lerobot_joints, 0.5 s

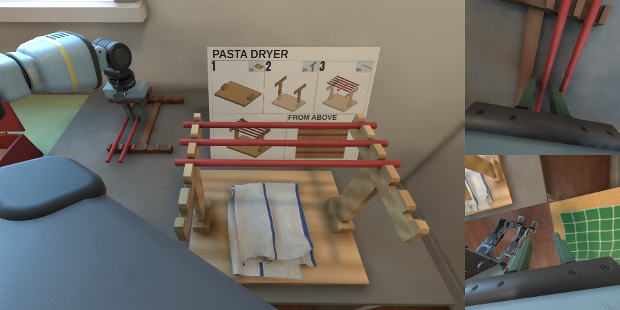R joints 132 76 -80 115 -67 102 14, 402 -353 283, -1 21 -98, 51 -84 -18, 40. L joints 106 69 -92 66 91 -77 28, 508 595 31, -1 0 -100, -51 86 1, 26. Torso joints 392. Base. Head 31 50. Camera 185 40 511, 55 33 -77, 52 -86 0
{"right_j1.pos": 131.9, "right_j2.pos": 75.8, "right_j3.pos": -79.6, "right_j4.pos": 115.3, "right_j5.pos": -66.6, "right_j6.pos": 102.0, "right_j7.pos": 14.2, "right_grip.pos": 36, "left_j1.pos": 106.3, "left_j2.pos": 68.7, "left_j3.pos": -92.4, "left_j4.pos": 66.3, "left_j5.pos": 91.3, "left_j6.pos": -76.6, "left_j7.pos": 28.1, "left_grip.pos": 23, "t1.pos": 392.0, "forward.pos": 0.0, "left.pos": 0.0, "turn_left.pos": 0.0, "pan.pos": 31.0, "tilt.pos": 50.1}

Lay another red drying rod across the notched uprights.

{"right_j1.pos": 131.8, "right_j2.pos": 75.8, "right_j3.pos": -79.7, "right_j4.pos": 115.3, "right_j5.pos": -66.7, "right_j6.pos": 101.9, "right_j7.pos": 14.2, "right_grip.pos": 36, "left_j1.pos": 106.9, "left_j2.pos": 68.4, "left_j3.pos": -94.1, "left_j4.pos": 65.9, "left_j5.pos": 92.0, "left_j6.pos": -75.5, "left_j7.pos": 27.9, "left_grip.pos": 0, "t1.pos": 392.5, "forward.pos": 0.1, "left.pos": -0.1, "turn_left.pos": 0.0, "pan.pos": 31.0, "tilt.pos": 50.1}
